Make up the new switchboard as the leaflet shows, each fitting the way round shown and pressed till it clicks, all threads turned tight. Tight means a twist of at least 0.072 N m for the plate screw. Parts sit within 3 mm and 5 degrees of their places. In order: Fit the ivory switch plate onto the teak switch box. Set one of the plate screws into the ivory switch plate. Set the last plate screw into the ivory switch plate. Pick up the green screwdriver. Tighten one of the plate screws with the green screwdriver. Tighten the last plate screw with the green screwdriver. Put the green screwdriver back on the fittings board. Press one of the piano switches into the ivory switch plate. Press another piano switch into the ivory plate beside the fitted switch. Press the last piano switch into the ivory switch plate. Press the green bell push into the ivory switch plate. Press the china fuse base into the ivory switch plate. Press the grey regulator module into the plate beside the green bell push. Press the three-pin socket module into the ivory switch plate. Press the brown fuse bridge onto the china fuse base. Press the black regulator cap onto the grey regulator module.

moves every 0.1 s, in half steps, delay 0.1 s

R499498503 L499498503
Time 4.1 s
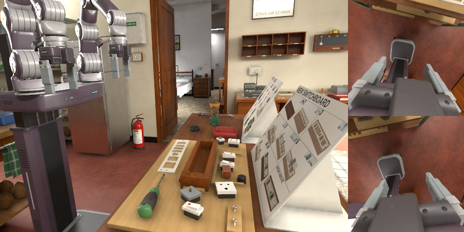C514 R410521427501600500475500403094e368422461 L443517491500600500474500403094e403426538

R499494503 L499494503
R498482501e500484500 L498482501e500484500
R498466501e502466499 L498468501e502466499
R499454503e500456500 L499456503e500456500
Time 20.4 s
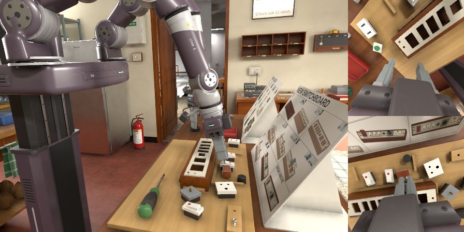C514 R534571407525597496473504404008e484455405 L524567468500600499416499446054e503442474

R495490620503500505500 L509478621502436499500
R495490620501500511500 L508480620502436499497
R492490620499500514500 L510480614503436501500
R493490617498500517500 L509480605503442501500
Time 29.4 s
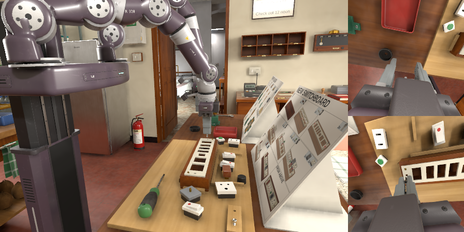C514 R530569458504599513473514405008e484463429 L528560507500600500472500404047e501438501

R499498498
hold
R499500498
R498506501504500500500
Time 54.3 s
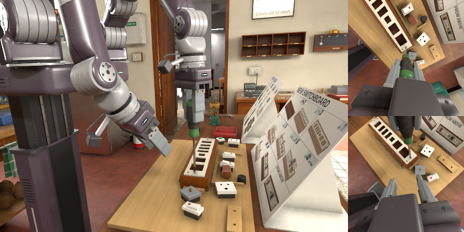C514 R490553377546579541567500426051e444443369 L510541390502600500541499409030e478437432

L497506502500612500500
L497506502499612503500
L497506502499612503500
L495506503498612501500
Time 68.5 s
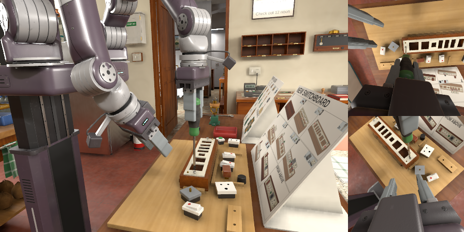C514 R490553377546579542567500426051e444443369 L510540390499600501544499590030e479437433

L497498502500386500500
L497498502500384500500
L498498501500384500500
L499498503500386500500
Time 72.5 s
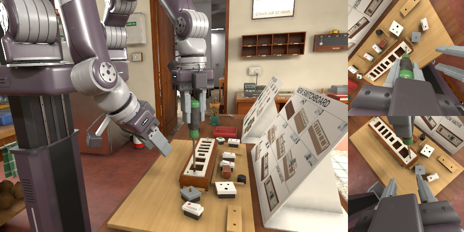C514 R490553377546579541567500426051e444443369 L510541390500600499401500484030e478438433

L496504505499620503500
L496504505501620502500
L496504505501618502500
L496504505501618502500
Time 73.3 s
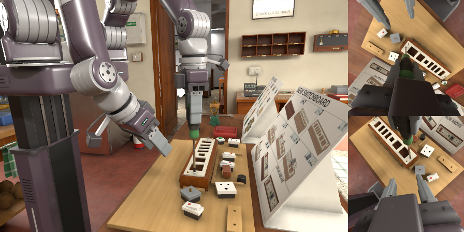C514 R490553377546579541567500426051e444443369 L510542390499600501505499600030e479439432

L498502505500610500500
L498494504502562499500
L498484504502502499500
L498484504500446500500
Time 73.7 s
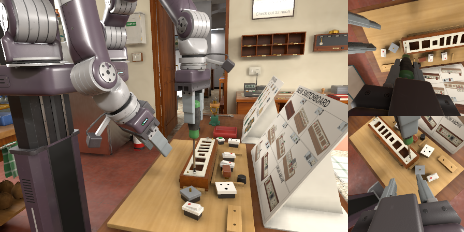C514 R490553377546579542567500426051e444443369 L510541390499600501559499581030e478438433

L498492504500406500500
L498498504500388500500
L497498502500384500500
L497498502500384500500
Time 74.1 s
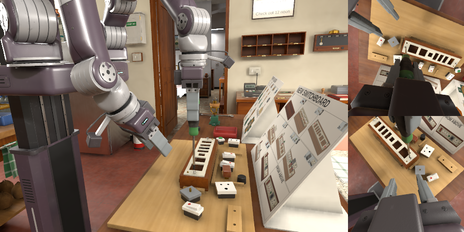C514 R490553377546579541567500426051e444443369 L510540390499600501504499600030e478437433

L497498502500386500500
L499498503500386500500
L499498503500384500500
L498498501500384500500
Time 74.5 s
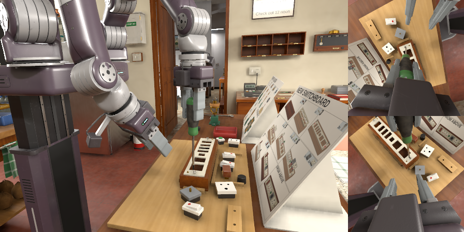C514 R490553377546579542567500426051e444443369 L510540390498600500426499567030e478437433

L498496501500384500500
L499496503498386501500
L499498503497386499500
L499498503500384500500
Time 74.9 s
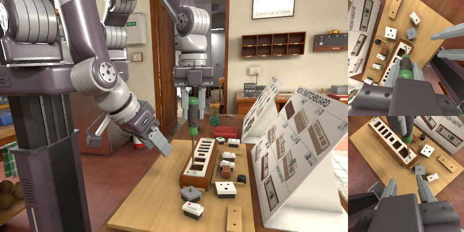C514 R490553377546579542567500426051e444443369 L510540390499600498403499476030e478436434

L498496501500384500500
L498498501500384500500
L498498501500384500500
L499498503500384500500
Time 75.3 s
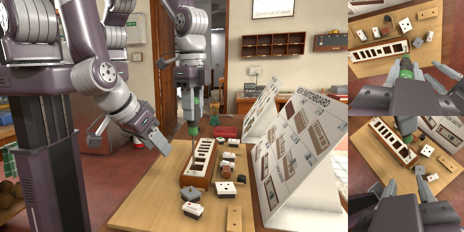C514 R490553377546579542567500426051e444443369 L510540390500600499456499410030e478437433

L499496503499384498500
L498496504499384498500
L498498504498386501500
L499498503498386501500
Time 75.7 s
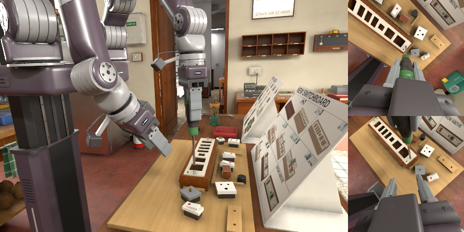C514 R490553377546579542567500426051e444443369 L510539390502600500531499405030e477436433

L499498503500392500500
L498498501500432500500
L498498501499476498500
hold
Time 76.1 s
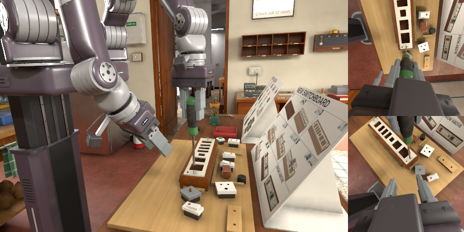C514 R490553377546579542567500426051e444443369 L510540389501600501587499450030e477437433

L498496504500500500500
hold
L499498503
hold
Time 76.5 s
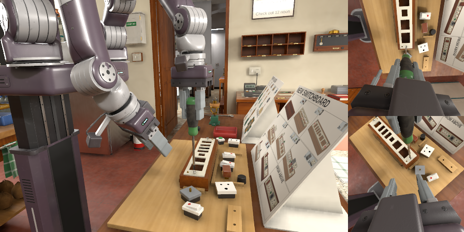C514 R490553377546579541567500426051e444443369 L510540390501600501587499450030e477437433

L499504503
L499508503
L499510503
L499510503500508500500
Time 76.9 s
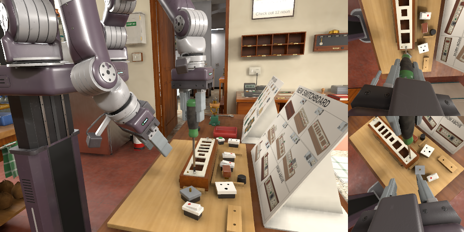C514 R490553377546579541567500426051e444443369 L510541390501600501587499450030e478438432

L498506501500548500500
L498504504497592499500
L498504504498614501500
L498504501500618500500
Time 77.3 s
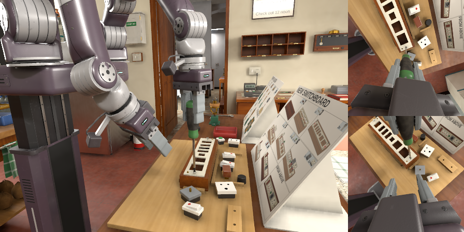C514 R490553377546579541567500426051e444443369 L510542390502600500556499417030e478438432

L498504501500620500500
L497504502498620501500
L497504502498618501500
L497504502498618501500
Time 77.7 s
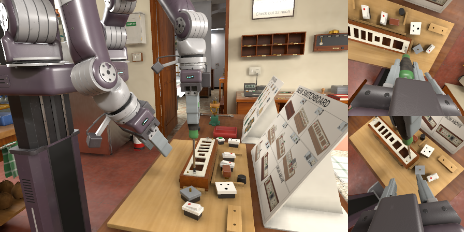C514 R490553377546579541567500426051e444443369 L510542390501600499460500408030e478438433

L497504502498620501500
L497504502498620501500
L495504503500618500500
L495504503500618500500
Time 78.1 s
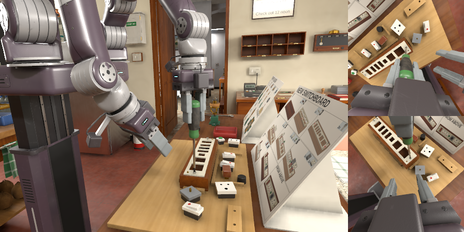C514 R490553377546579541567500426051e444443369 L510542390500600499407500463030e478438433

L495504503501620502500
L498504504501620502500
L496504505499618503500
L496504505499618503500
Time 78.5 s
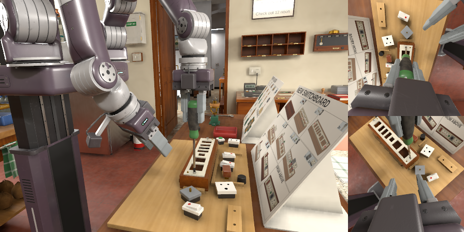C514 R490553377546579542567500426051e444443369 L510542390499600499413500549030e479439433

L496504505501620502500
L496504505500620500500
L496504505500618500500
L498504505501618502500
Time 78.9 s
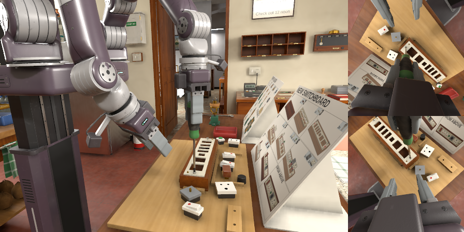C514 R490553377546579541567500426051e444443369 L510542390499600500483500598030e479439433

L498504505501620502500
L498504505502610499500
L498504504502570499500
hold
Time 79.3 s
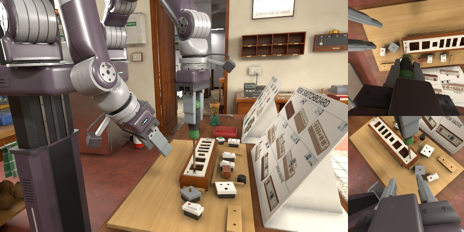C514 R490553377546579541567500426051e444443369 L510542390499600501562500578030e479439432

L498504505
hold
hold
L498494505502492499500
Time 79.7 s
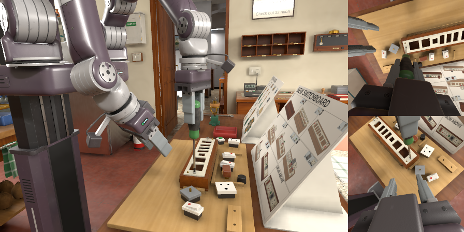C514 R490553377546579541567500426051e444443369 L510542390499600501563500577030e479439432

L497486506502476499500
L496486505500440500500
L497492502500406500500
L497496502500390500500
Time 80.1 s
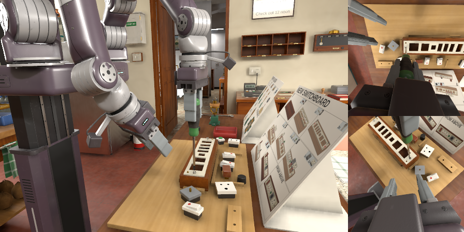C514 R490553377546579541567500426051e444443369 L510540390499600501525499597030e478438433

L497498502500386500500
L499498503500384500500
L499498503500384500500
L498498501500384500500
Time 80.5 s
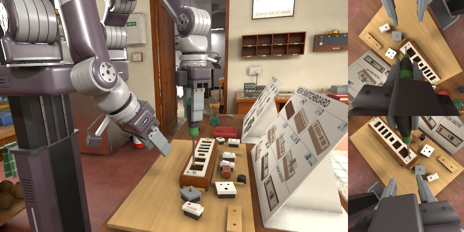C514 R490553377546579542567500426051e444443369 L510540390498600500442499582030e478438433

L498496501500384500500
L498496501500386500500
L499498503500386500500
L499498503500384500500
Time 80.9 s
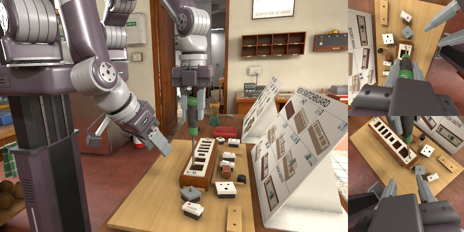C514 R490553377546579542567500426051e444443369 L510540390499600499400499509030e478437434

L499498503500384500500
L497498502500384500500
L497498502498384501500
L499498503498384501500
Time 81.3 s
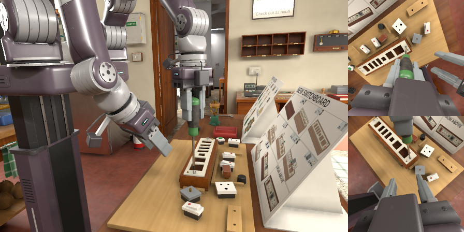C514 R490553377546579542567500426051e444443369 L510540390500600499422499437030e478437434

L499498503500384500500
L499498503500384500500
L498496501500386500500
L498496501500386500500
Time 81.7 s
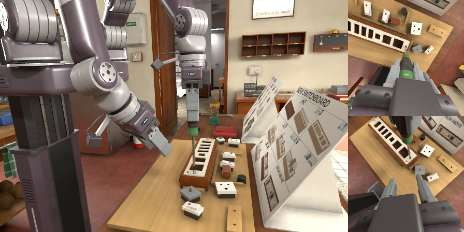C514 R490553377546579542567500426051e444443369 L510540390501600499499499400030e478437433

L498498504499384498500
L499498503499384498500
L499498503500392500500
L499498503500432500500
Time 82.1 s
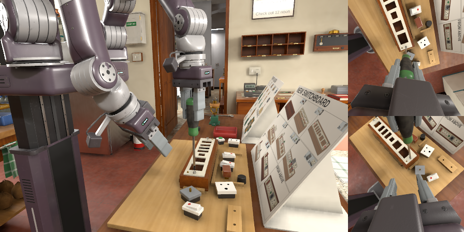C514 R490553377546579541567500426051e444443369 L510540390501600501581500441030e477438433

hold
hold
hold
L497502502
L497508502500498500500
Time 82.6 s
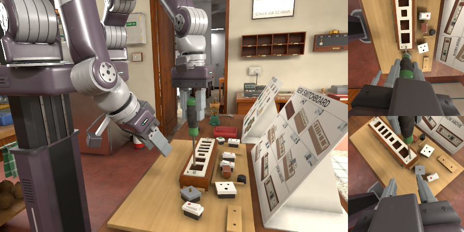C514 R490553377546579542567500426051e444443369 L510540390501600501587499450030e477438433

L497510502
L498510501498508501500
L497506502498550501500
L498506504498594501500
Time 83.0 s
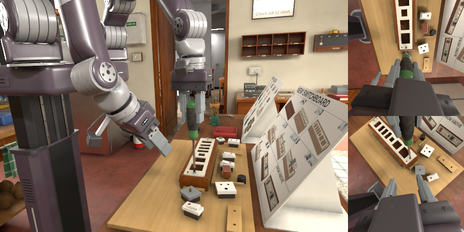C514 R490553377546579541567500426051e444443369 L510542390502600501586499449030e477439432

L498506504498616501500
L498506501499620503500
L498506501501618502500
L497506502498618501500
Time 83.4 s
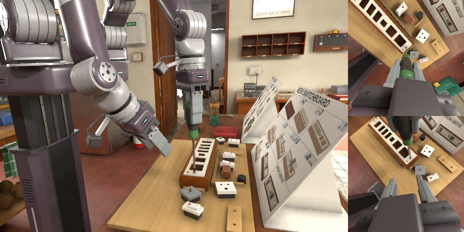C514 R490553377546579541567500426051e444443369 L510542390502600500514500401030e478439433

L495506503498620501500
L497506502498612501500
L497506502499572503500
hold
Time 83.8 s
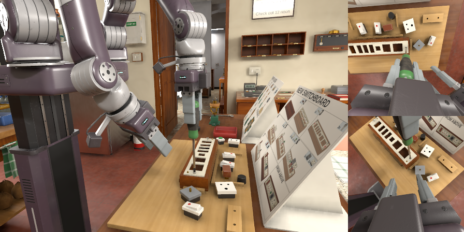C514 R490553377546579541567500426051e444443369 L510542390501600499437500422030e478438433

hold
hold
L495502503498492501500
L495498503498484501500
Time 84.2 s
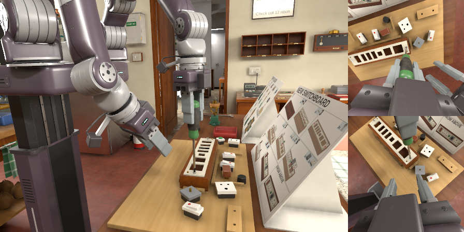C514 R490553377546579541567500426051e444443369 L510542390501600499434500425030e478438433

L497490502
L498480504499488503500
L501474513498454501500
L504472528498416501500
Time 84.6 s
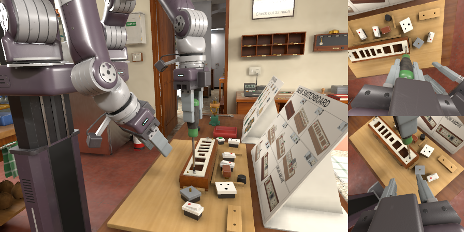C514 R490553377546579542567500426051e444443369 L510540390501600499441500419030e477437434

L512476549498400501500
L518480568500396500500
L522484584500396500500
L525486596500396500500
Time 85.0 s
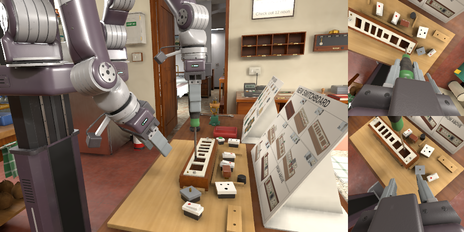C514 R490553377546579542567500426051e444443369 L513535401501600499517499402030e479429443

L529488608503396501500
L530492614503396501500
L531496616502396499500
L531498616502394499500
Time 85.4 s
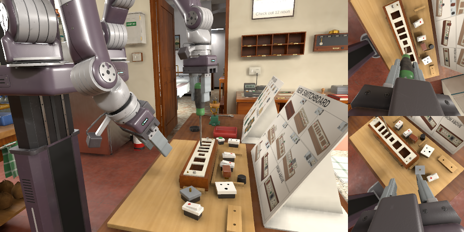C514 R490553377546579542567500426051e444443369 L519533421501600500576499435030e481424452

L531498611502394499500
L527502604502396499500
L522506591500396500500
L519510574500396500500
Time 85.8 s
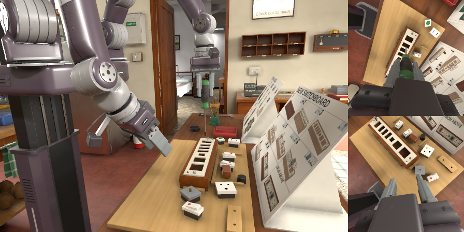C514 R490553377546579542567500426051e444443369 L527534447500600501598499519030e486422467

L514516554503396501500
L508520535503402501500
L502512515502440499500
L500502504501480497500
